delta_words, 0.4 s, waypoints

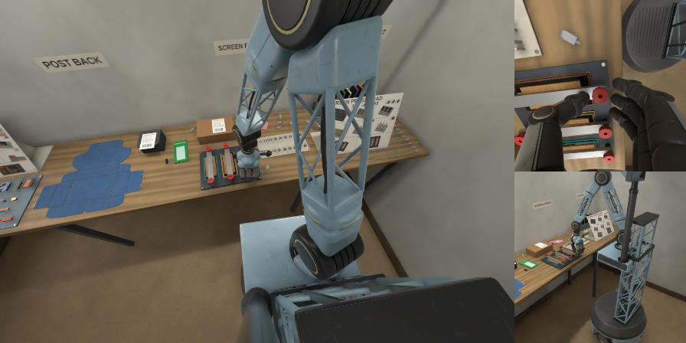R -38 737 455, 0 100 0, 3 0 -100, 36, tips 0 -31 176, 30 29 178, 0 29 178, -30 29 178. Base. Camera 805, 0 85 53, 100 0 0

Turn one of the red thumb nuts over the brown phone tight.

R down 9 tipaway 0 close 10t500504500i500494500m500494500r500494500 B500500500
